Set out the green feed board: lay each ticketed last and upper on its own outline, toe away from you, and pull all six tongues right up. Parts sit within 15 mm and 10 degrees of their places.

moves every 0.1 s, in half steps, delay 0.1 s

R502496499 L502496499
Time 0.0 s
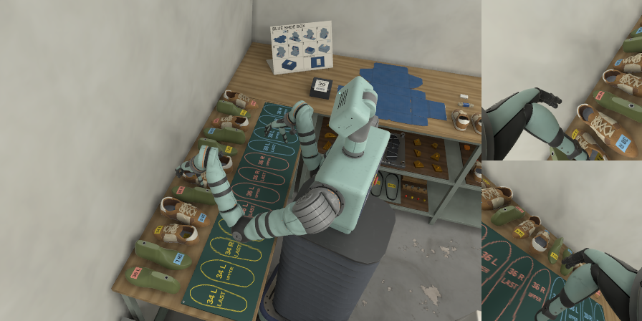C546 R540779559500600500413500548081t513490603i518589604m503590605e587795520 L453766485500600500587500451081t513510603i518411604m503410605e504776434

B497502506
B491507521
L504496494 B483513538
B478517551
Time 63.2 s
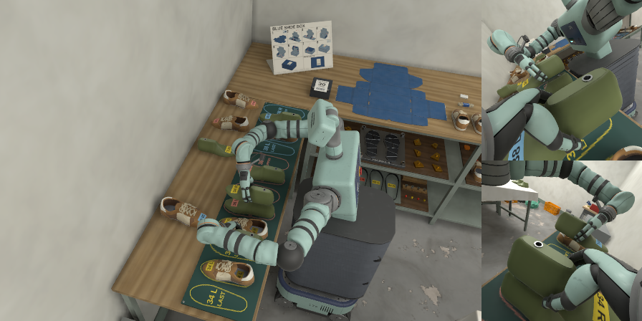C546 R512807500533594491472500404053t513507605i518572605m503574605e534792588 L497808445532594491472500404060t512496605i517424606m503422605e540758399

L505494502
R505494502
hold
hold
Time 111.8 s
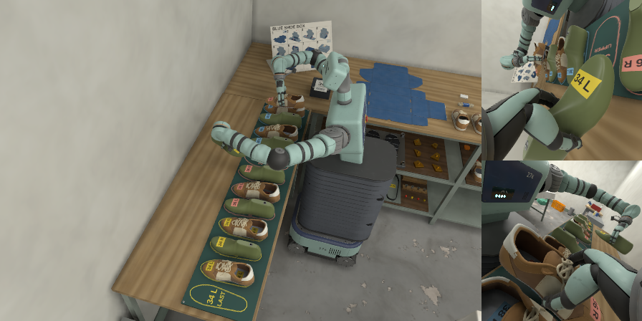C546 R560807667528596492472500404057t513507605i518577606m504577606e610780736 L486807577473594523432499426053t513494605i518428606m504429605e539765512

L579496405499566498500i499520497m500511498
L566496405499570498500
L552498406497576499500t502466492i499523496m500512497e509482497
L532498410497578499500t502461490i499526495m500514497e496480512
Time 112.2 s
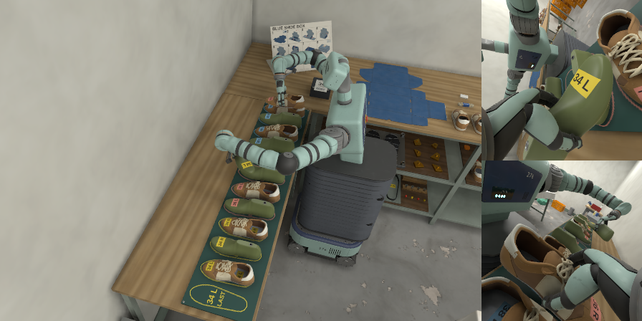C546 R560807667528596492472500404057t513507605i518576606m503577606e610780736 L500807559486593533407499462053t514494605i518428605m504429605e547762503

L516496414499576498500t502460490i499527495m500515497e486480522
L509498418497576499500t502459489e486474526
L506496421497576499500t502460489e488458532
L508494421497576499500m500514497e495452529
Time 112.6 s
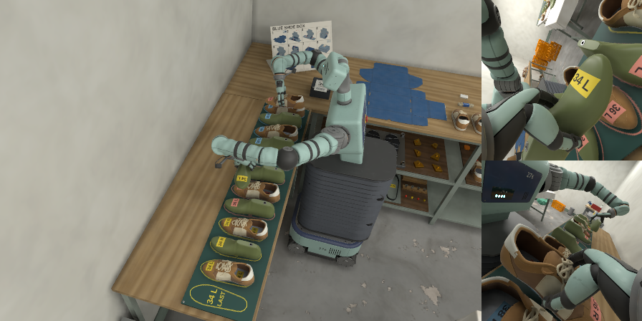C546 R560808667528596492472500404057t513507605i518576606m502577606e609780736 L505808537508594534404499526053t514494605i517428605m504430605e547757505

L509494418498576501500t501461490i500526495e503456520
L509496416498576501500
Rt499506500 L507494417498578501500t501463491i499525496m501513497
L508494419498578501500t502464492i499524496
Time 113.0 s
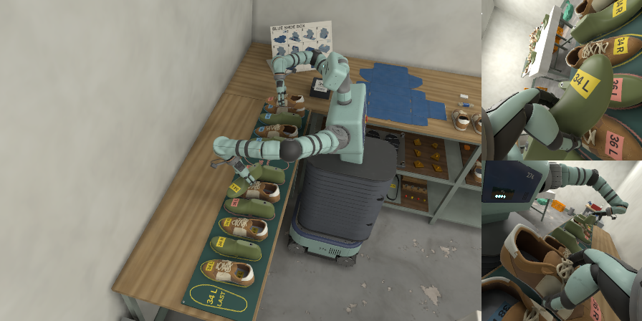C546 R560807667528596492472500404057t513507605i518576606m502577606e610780736 L506808521523594526428499569053t513494605i518428605m503429605e549748507

L509496418498578501500t502466493i499522497m500512498
L509494418498578501500t501467494
L511494422498576501500t502466492i499523496e552520448
L509496429498568501500t502464492m500513497e554538443
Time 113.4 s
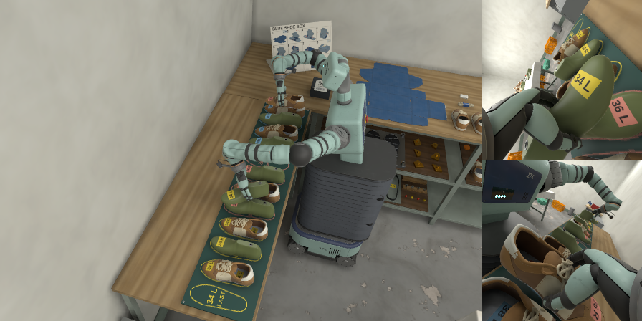C546 R560807667528596492472500404056t513508605i518576606m502577606e610780736 L508808501534594507485498599053t513494605i518428605m504429605e558746500

L508496438498558501500t502463491i499525496e552544450
L507494453498544501500t502461490i500526495m500514497
L506494470498530501500t502460490
L505492485498516501500
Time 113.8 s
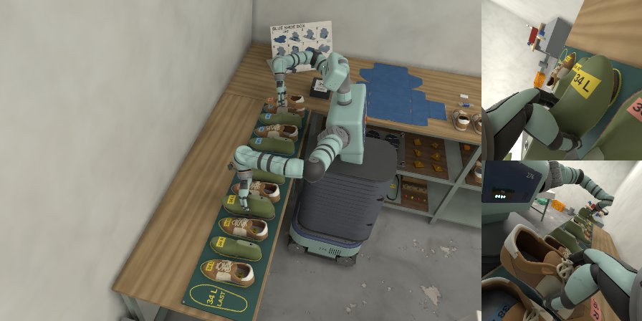C546 R560807667528596492472500404056t513508605i518576606m502577606e609780736 L509808488533594493524499597053t513494605i518428605m503429605e570755489

Li499526495
Lt503461490
hold
Lt503463491i499525496
Ri500498499m501495499
hold
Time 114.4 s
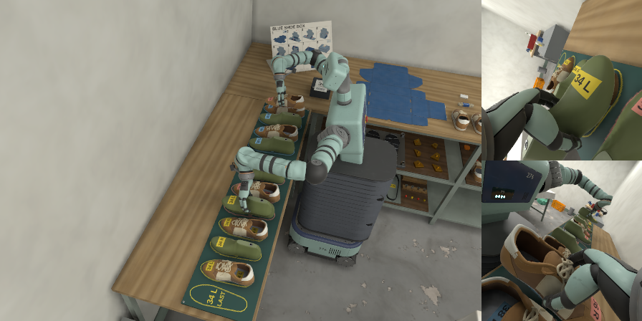C546 R560807667528596492472500404056t513508605i518576606m502577606e609780736 L509808487533594491528499596053t512494605i518428605m503429605e572757487

L503492503
Rt499507499i500498500m501495500
hold
hold
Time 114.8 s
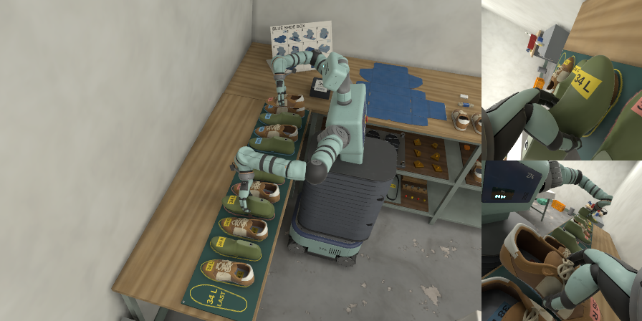C546 R560807667528596492472500404055t513508605i518575605m503576605e609780736 L509808487533594491528499596053t512494605i518428605m503429605e572756487

Rt500508499i499497500m500493499
B500502500
B500509500
B500520500
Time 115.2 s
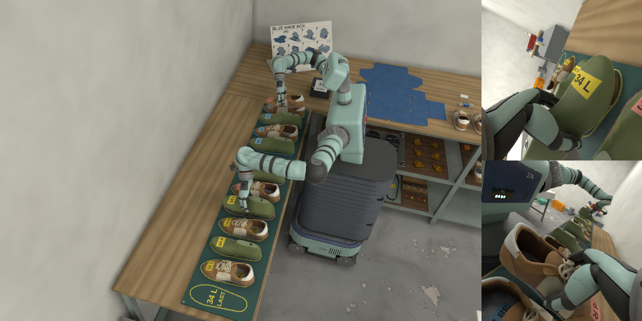C546 R560807667528596492472500404054t512508604i518575605m503576605e609780736 L509808487533594491528500596053t512494605i518428605m503429605e572756487

B500531500
B500540501
B500547501
R501496497500500500500 B500554501
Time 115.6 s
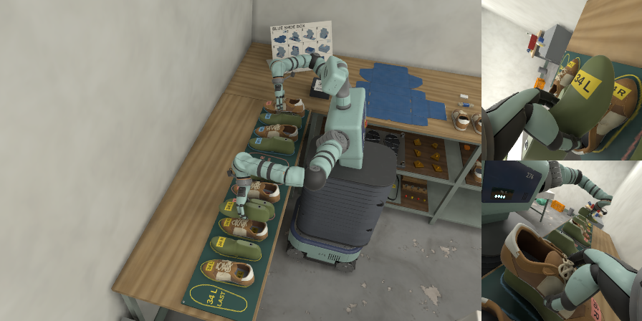C546 R556807656528596492472500404053t512509604i517574605m503575605e605780724 L506808475533594491528500596053t512494605i518428605m503429605e568757475

B499560501
B499564501
Rt501507500i500498500m500495500 B500566501
R503496497 B500567501
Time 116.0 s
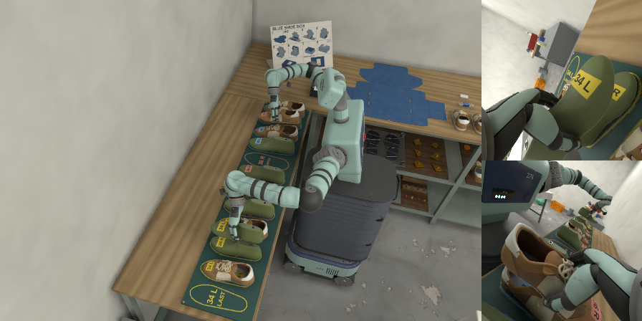C546 R549807630528596492472500404053t512509604i517574605m503575605e598780699 L499808450533594491528500596053t512494605i518428605m503429605e562757450

B500566501
Rt501508500i500497500m500494500 B500563501
B500558501
B499552501
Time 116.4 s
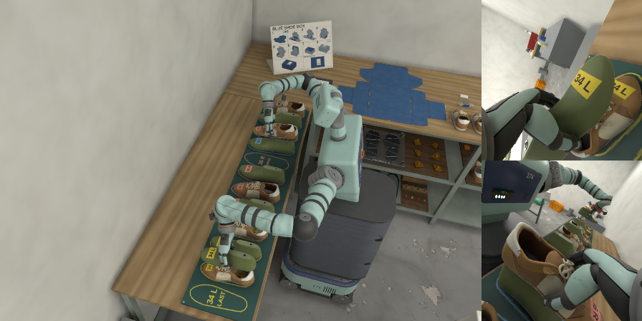C546 R540807601529596492473500404052t513509604i517574605m503575605e589780671 L491808421533594491528499596053t512494605i518428605m503429605e553756422

B499544501
B500536501
B500527501
Rt499508499 B500517500
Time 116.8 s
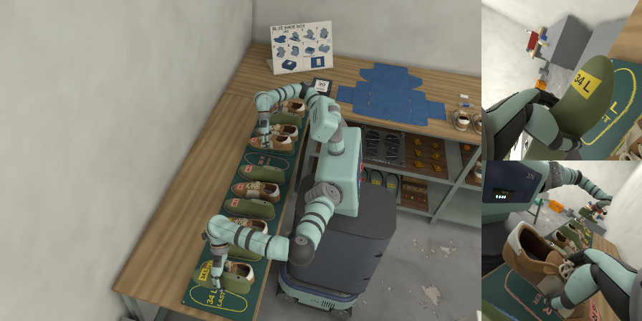C546 R535807582528596492473500404052t513510605i517574605m503574606e584780652 L486808401533594491527499596053t512494605i518428605m503429605e548756402

B500507500
hold
hold
L504492501
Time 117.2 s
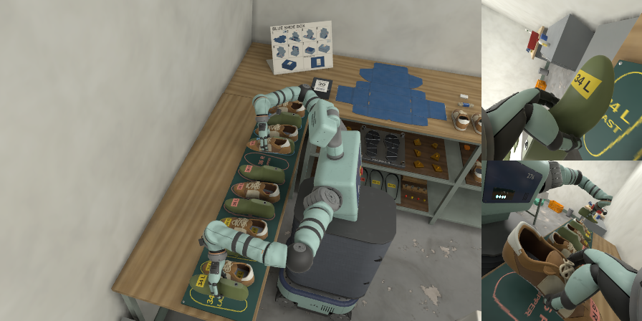C546 R533807577529596492473500404051t513510604i517574605m503574606e583780647 L484808397533594491527499596053t512494605i518428605m503429605e547756398

hold
Lt504463491
hold
hold
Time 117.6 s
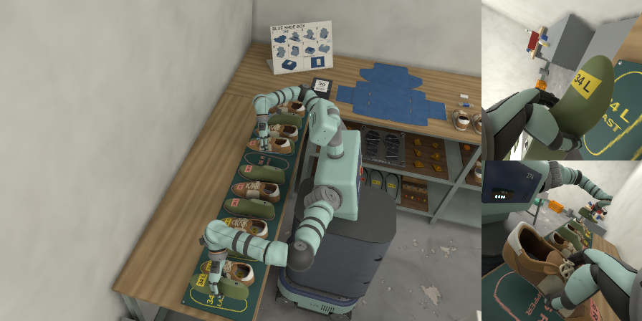C546 R533807578529596492473500404051t513510604i517574605m503574606e582780647 L485808397533594491527499596053t513494605i518428605m503429605e547756398

hold
R503518503 L502512506
R503542503500502500500 L498536507498502501500
R503560503 L496556508498504501500
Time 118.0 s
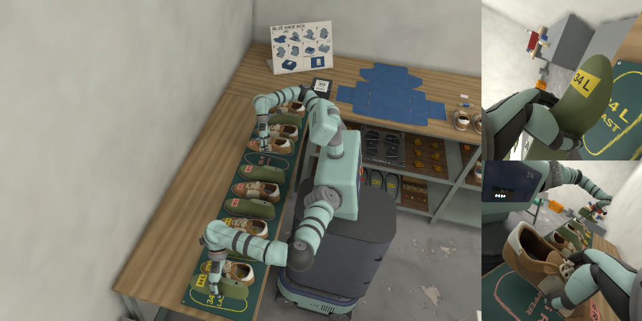C546 R533809578528596492473500404051t513510604i517574605m503574606e582781648 L485810398533594491527500596053t514494605i518428605m503430605e547756398

R503568503500502500500 L498564507e475504509
R504562501 L499560504
R504552501 L503550503
R504538501 L503534501t501463491i499524496m501513497
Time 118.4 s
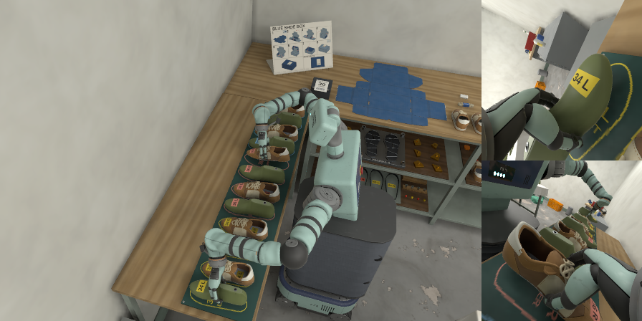C546 R533824578529595491472500404051t513510604i517574605m503574606e584787648 L483824399533594490529500596053t514494605i518428605m503430605e542757400

R504526501 L503522501
R503512501 L503508501
hold
hold
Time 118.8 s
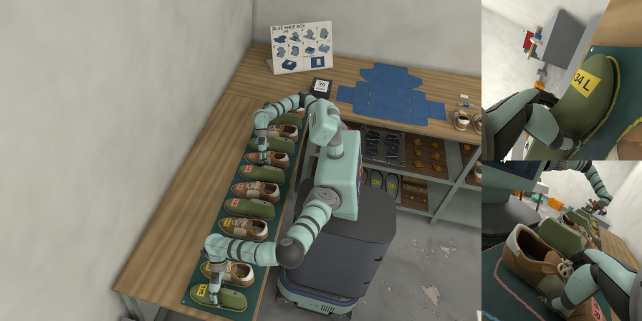C546 R534830578529595492472500404051t513510604i517574605m503574606e584790648 L483831399533594490529500596053t514494605i518428605m504430605e540757401

hold
hold
Lt500463491
R503496503
hold
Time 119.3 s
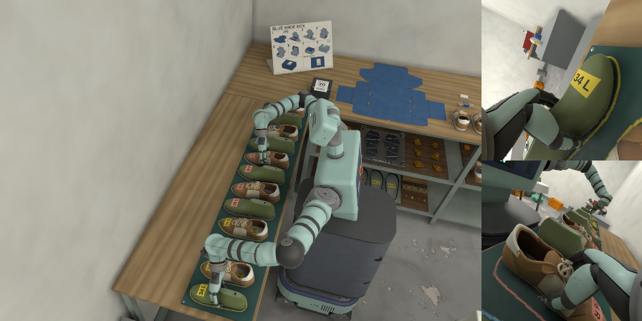C546 R534830578529595492472500404051t513511604i517574605m503574606e584790648 L483831399533594490529500596053t513494605i518428605m504430605e540757401

hold
hold
R503498501t499503500i500499500m500497500 L503496501t500481498i500512499m500507499
R503500501t500499500i500501500m500499500 L503494501t501500500i500501500m500501500
Rm500501500 L503480501t500501500i500499500m500499500
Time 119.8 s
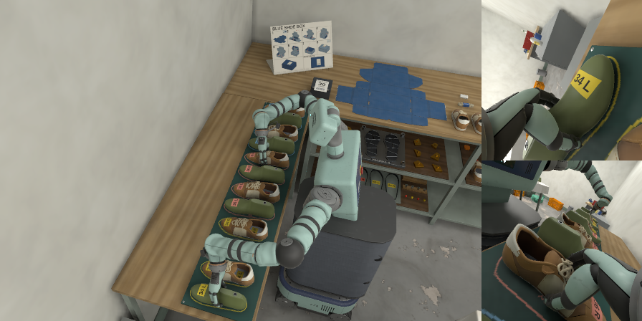C546 R534830578529595492472500404051t513510604i517574605m503574606e585790648 L483831399533594490529500596053t513494605i518428605m504429605e540757401

R503494501t500499500i500502500m500502500 L503458503t500501500i500498500m500498500
R503478501t500498500i500503500m500503500 L504432505t500501500i500497500m500497500
R503458501t500497500i500503500m500503500 L503416508500496500500t500506500i500494500m500494500
R502430499501498502500t500489500i500508500m500508500 L500412525503490501500t500509500i500489500m500489500
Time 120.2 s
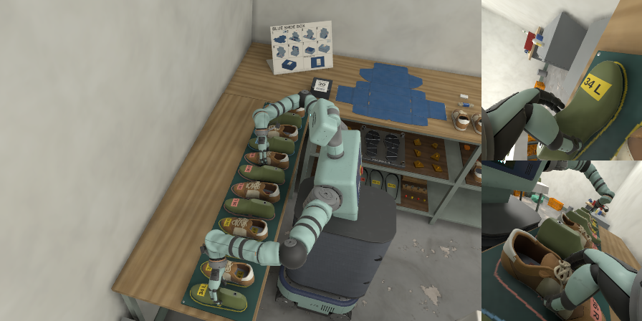C546 R534830579529595492472500404055t512508604i517575605m503576606e585789648 L483825399532594490529500596056t513496605i518426605m504428606e543757400

R501410497503492501500t500485499i500511499m501512499 L501420546505482502500
R502414493505480502500t500487499i500509499 L500444566507474502500i500496500
R501432491508470504500i500504499m501504499 L499468581508468504500t500501500i500501500
R499456490508464506500 L498486585508466506500t500499500
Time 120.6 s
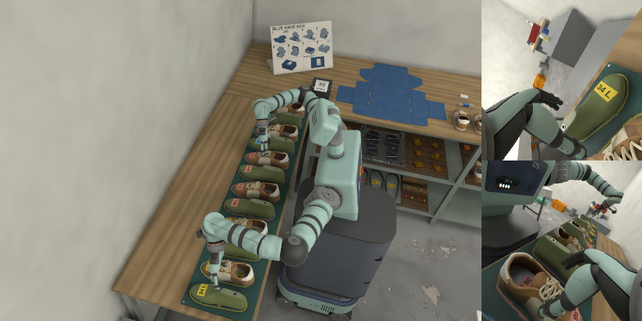C546 R534812578528596496479502402080t512495604i518587605m503587605e581782647 L483807409531595497517497599076t513505605i518415606m504417606e541754402

R500474489508464506500m500499500 L498494585508466506500
R502488487508464506500 L501496587508466506500e458482538
R502494487507464508500 L501496587507466508500e459484540
R502496489507466508500 L501496587507466508500
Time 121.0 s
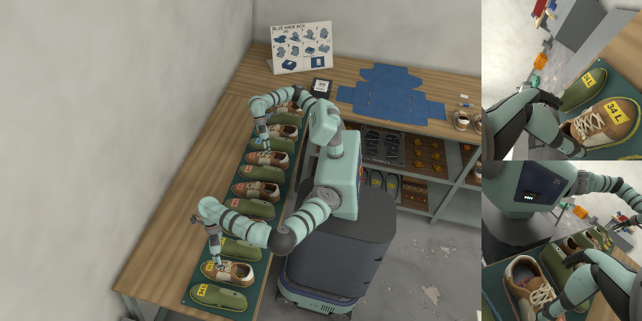C546 R533806576523597509506508401081t512492604i518588604m504588605e572777642 L482806428526596510491492599075t513504605i518417606m504417606e533750409

R503498490507466508500 L503498586507466508500
R501498491507466508500 L501496580507468508500
R501496491505470509500 L501496570507472508500
R503496490504478505500 L501498552505478507500
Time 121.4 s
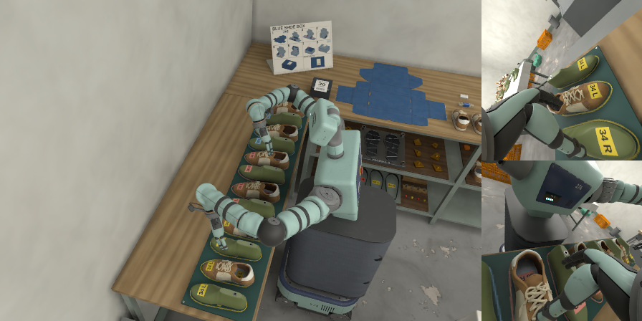C546 R532806574513597520531515406081t512492604i518588604m504588605e565774638 L482806447516597520468486594075t513504605i518417606m504417606e525750415

R502498495503484503500 L502498537503486503500
L501496521503494501500
hold
R504496501
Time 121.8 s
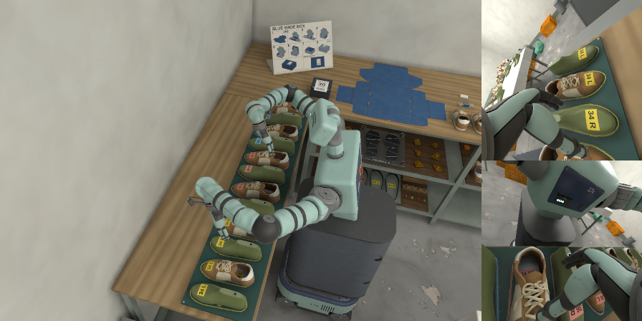C546 R532806573508597523542518411081t512492604i518588604m504588605e563773636 L481806456510597524457483589075t513504605i518417606m504417606e522751418

hold
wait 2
L502498499
hold
L502498499
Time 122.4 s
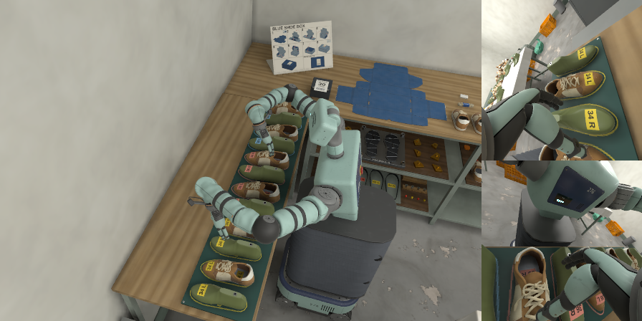C546 R532806573508597523542518411081t512492604i518588604m504588605e563773636 L481806456510597524458483589075t513504605i518417606m504417606e522751418

hold
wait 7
B497495500
B491484500
B486473499
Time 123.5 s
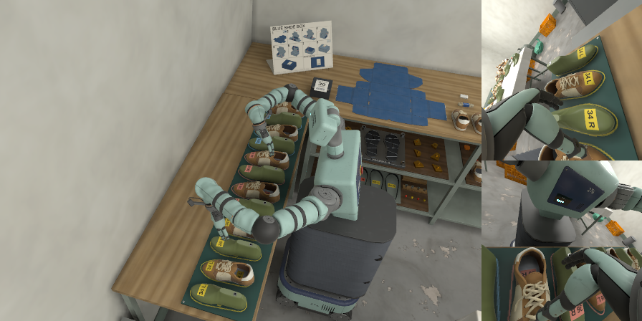C546 R533806573508597523542518411081t512492604i518588604m504588605e563773637 L481807456511596524457482589075t513504605i518417606m504417606e523751419

B484470499
B487476499
hold
hold
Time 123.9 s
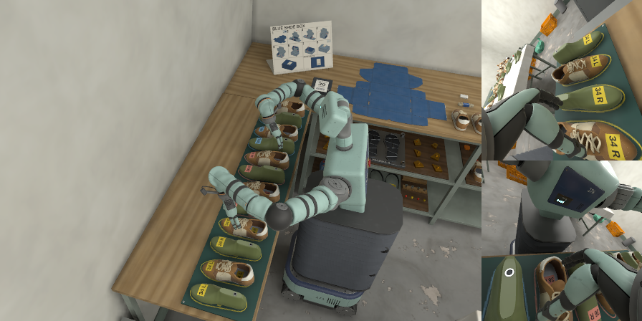C546 R544806585507597522542517411081t512492604i518588604m504588605e573773647 L493805468510597523458483589075t513504605i518417606m504417606e532751428

hold
hold
hold
R513496508499500503500
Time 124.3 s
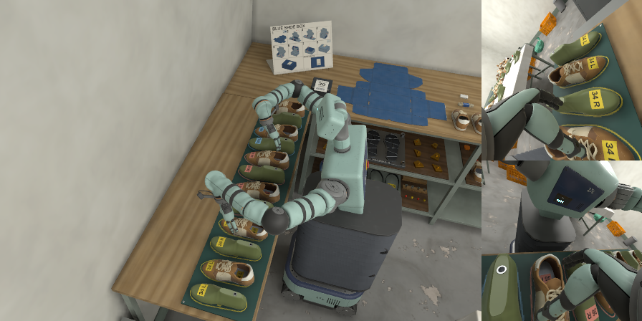C546 R541806582508597523542518411081t512492604i518588604m504588605e573773646 L490807465511596524458482589075t513504605i518417606m504417606e531751429

R506498504
hold
hold
hold
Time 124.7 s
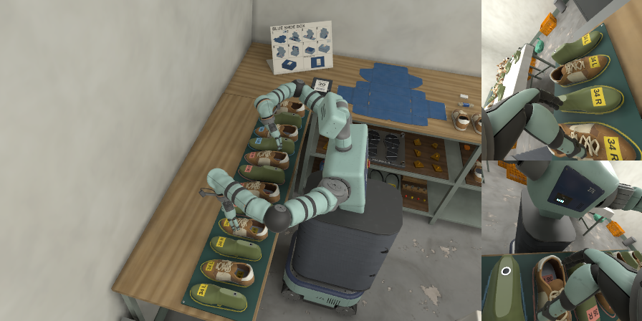C546 R542806583507597523542518411081t512492604i518588604m504588605e573773647 L491806466510597524458483589075t513504605i518417606m504417606e532751429

hold
hold
hold
hold
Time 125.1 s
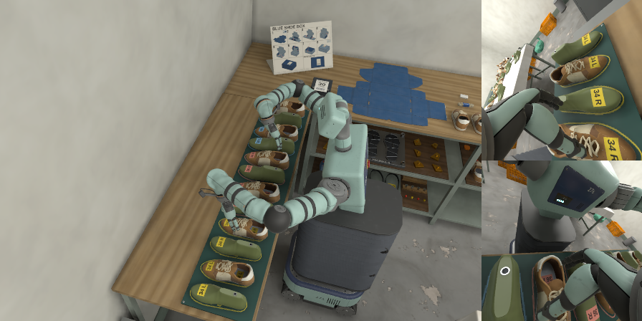C546 R542806583507597523542518411081t512492604i518588604m504588605e573773647 L491806466510597524458483589075t513504605i518417606m504417606e532751429

hold
R501498497501492502500t500505501i500496501m500497500 L515496520501490504500t500498500i500501500m499501500
R502498495502482506500t500511501i500489501m500491500 L530496544502480506500t500492500i500507500m499507500
R503498490503470509500t500515501i500485501m500487501 L545496567503470509500t500488500i500511500m500511500
R502496489504462511500t500512500i500488500m500487500 L555498585504462511500t500489500i500510500m500511500
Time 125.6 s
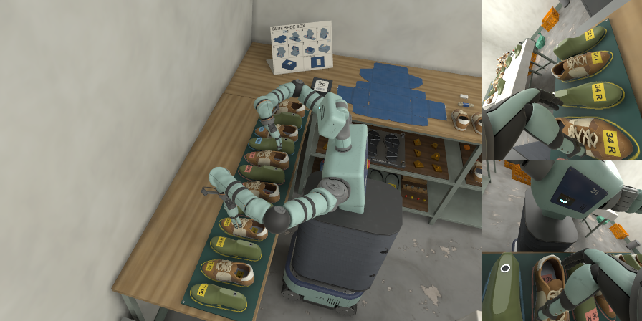C546 R542806582504597524547519414075t512496604i518583605m504584605e572772646 L493806471506597525452481586070t513501605i518419606m503419606e531752429

R502496487504458511500t500511500i500489500m500488500 L561498595505458513500t500489500i500510500m500512500
R502498487503454514500t500512500i500489500m500488500 L564496598503456514500t500489500i500511500m500512500
R504498486503452516500t500502500i500496500m500495500 L564496598502456512500t500498500i500504500m500504500
R502496489501454515500t501511498i500494499m500497499 L562498599502456512500t500490499i500506499m500503499
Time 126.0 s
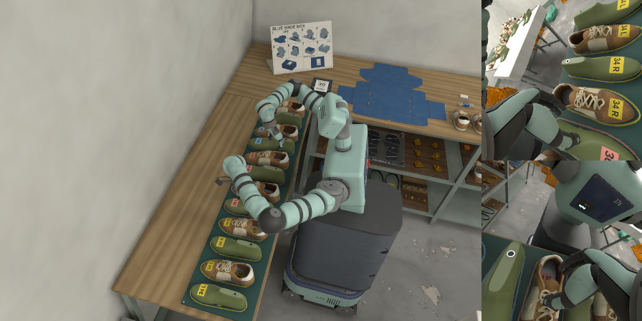C546 R541806580487596525570527434043t512511605i518567606m504568605e568768642 L505806490488596526431473567041t513488605i518433606m503434606e527758432

R503498490498456513500t500501500i500497500m500498500 L562498599500456513500t499500500m500503500
R503498490498460513500t500503500i500496500m500495500 L562498597500458513500t500497500i500504500m500504500
R502498493500468511500t500501500 L556498588500464511500t501489498i500509499m500505499
R502496493498474507500t501513497i500492498m500497499 L547496575499470509500t500499500i500501500m500501500
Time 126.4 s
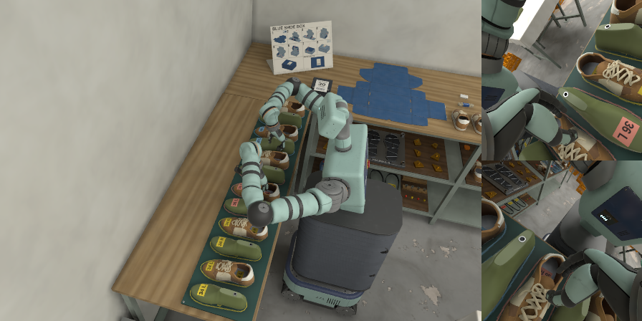C546 R541806577470594518585535460034t513516604i517562605m504564605e566764639 L518806511471594519416466542032t513483605i518439605m503438605e517764445

R502496495498480505500t500501500i500499500m500499500 L534496556500476506500
R503498497498486505500t501508499i500494499m500497500 L524498538499484504500
R501498497t500495501i500503501m500500501 L513498519501492502500t500502500
Rt500496501
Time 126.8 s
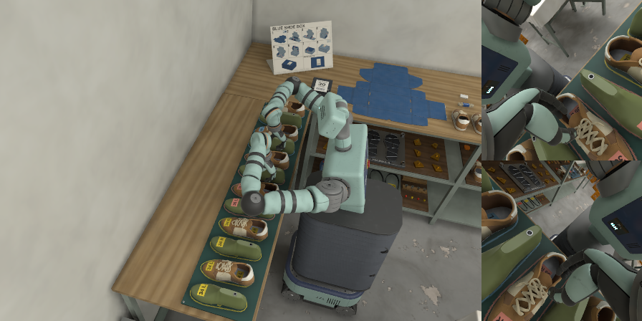C546 R541806576463592511588539473024t513522604i517557605m504560605e566763639 L525806524463592511412461527029t513481605i518440605m503439605e512768458

Ri500504501
hold
R504500499501500502500 L504500499501500502500
R509514501504498511500 L509512495502502512500
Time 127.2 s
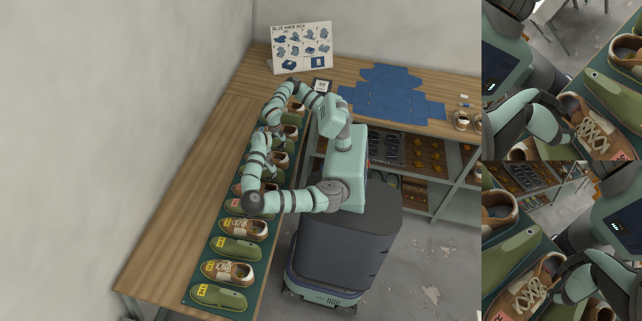C546 R540806576463592511588539474029t513519604i518560606m504560605e566763639 L525806524463592511412461526030t513482604i518440605m503439605e512768458

R515530501508498523500 L512528492506502523500
R515542501507498525500 L514542491507502525500
R511548500506498523500 L510550492508502523500
R504548501507498525500 L502548495509502525500
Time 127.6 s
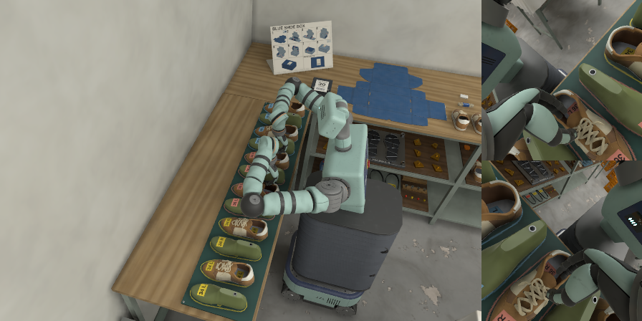C546 R542811576452587514584550476029t513518605i518560606m504560605e567765640 L527811523453587514417450525030t513482604i518440605m503439605e512770457

R496540501507500525500 L496540499507500525500
R484528503505500520500 L485530505505500520500
R477520506503500508500 L475520509
R480510505497500491500 L481508507499500490500
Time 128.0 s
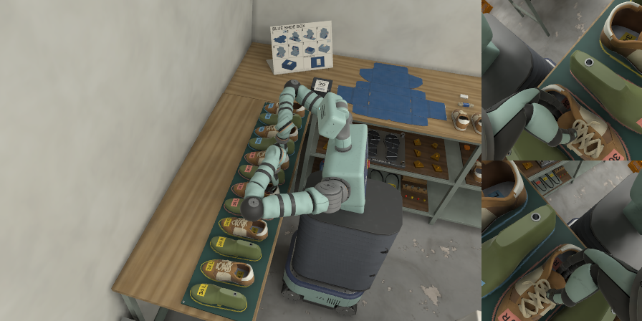C546 R541821576437576518573565480029t513518605i518560606m504561605e566769640 L526821523438576519428435523030t513482604i518440605m503439605e512774456

R488502502493500475500 L491502503493500475500
R494498500491500467500 L495500504491500469500
R496498499491500467500 L495498504491500467500
R496498499491500467500 L497496503491500467500
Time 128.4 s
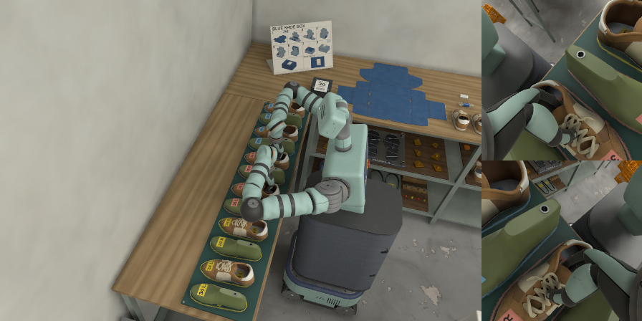C546 R537824577446583515580556478029t513518605i518560606m504561605e566771640 L522824524446583517421444525030t513482604i518440605m503439605e512776456

R496496499491500467500 L497496503489500468500
R496494499491500469500 L496494501489500468500
R496494501491500469500 L496492501491500467500
R496492501491500467500 L496492501491500469500
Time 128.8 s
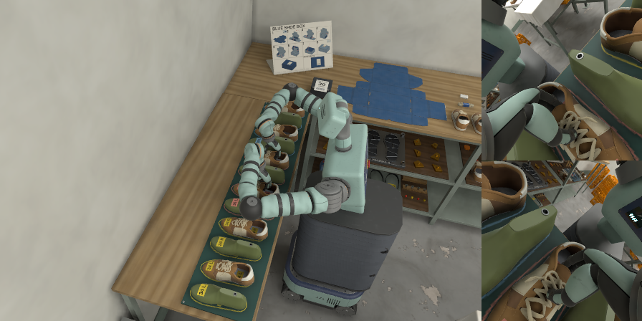C546 R537824577468595509591533475030t513518605i518560606m504561605e564772638 L521824525469594509410467528030t513482604i518439605m503439605e511777459

R496492501491500467500 L496492501489500470500
R494492502493500467500t499500500 L496492501489500468500
R494492502493500467500i500499499 L496492501491500467500
R496492501491500467500 L494492502491500467500
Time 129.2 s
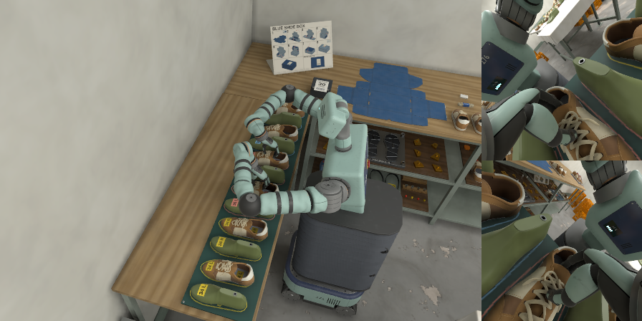C546 R536822577493600502596507473031t513518605i518562606m504561606e561773635 L521822525493600502405492530031t513483604i518439605m503439605e511777463

R496494501491500469500i500498499 L494492502489500470500
R496496501495500472500t500501500 L496494501491500474500t500499501
R498496501495500479500 L498494501493500479500
R502498499498500488500 L502496499496500489500i499502500
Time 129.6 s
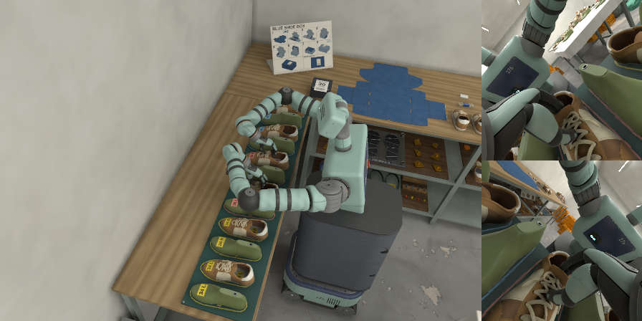C546 R535821577517598495595482474031t512518604i518561605m504561606e557773631 L520821525517598495406517529031t513482604i518439605m503439606e510776469

Lm500502499
R502498499499500498500t500502500m500498499 L502500499499500498500i500504500
Lt500497499m500503499
Ri501497500
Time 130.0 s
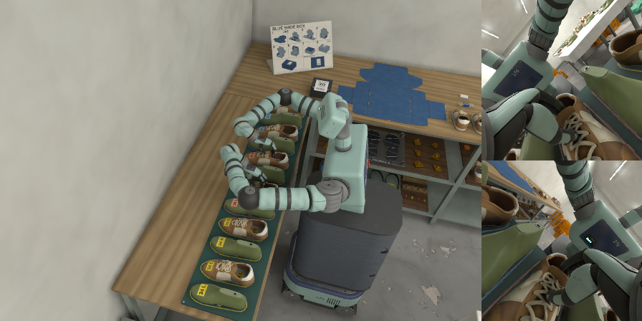C546 R535821577524597493593475474032t512517605i518562605m504562606e556774629 L520821525524597492408525529033t513483605i517438606m503438606e510776470

Li500504499
Rt500503500m500497499 Lm500504498
R504500499i500496500
Lt500497499i500504499
Rt500504499i499496500
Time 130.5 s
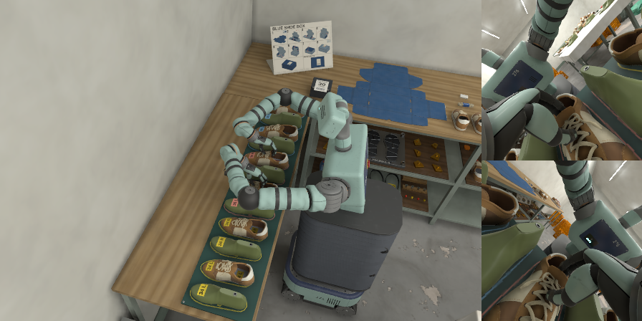C546 R535821577524597493593475474032t513517605i519561606m504561606e556774629 L520821525524597492408525529031t513483605i518439605m503439605e510776470

hold
Ri499497499
Lm501503500
Rm499498499
Rt500498500i500502500m499502499 Lt500503500i500499500m500498500
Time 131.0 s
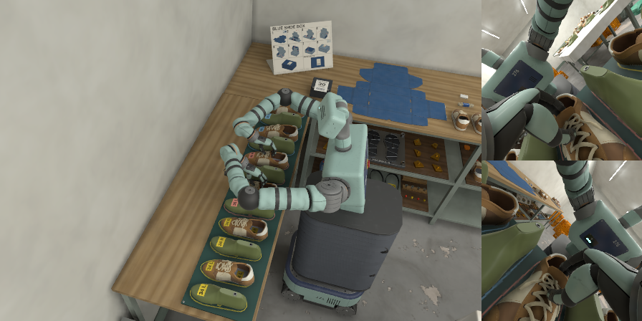C546 R535821577524597493593475474029t513519604i517560605m504560605e556774629 L520821525524597492408525529028t513481604i518440605m504440605e510777470

R502500499t500497500 L504498499i499497500m500497500
R506490498501500504500t500497500i500503499m500503499 L508490497501500504500t500504501i499496500m500496500
R514474497503500509500t500496500i500503499m501502500 L511474496503500509500t500504501i500497500m500497500
R516456497505500515500i500502500m501502501 L515456495505500515500
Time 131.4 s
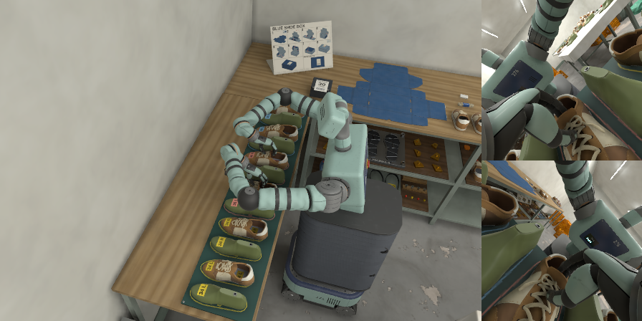C546 R535820577523597493593476474032t513517604i518562605m503562604e557774630 L520820525523597493407524529033t513484604i517438605m504438605e510776469

R514442497506500523500 L513442495506500523500t500501500
R515442514507500527500 L506444481507500527500
R523454541508500529500 L499454456510500528500
R529470564507500527500 L491470431509500526500
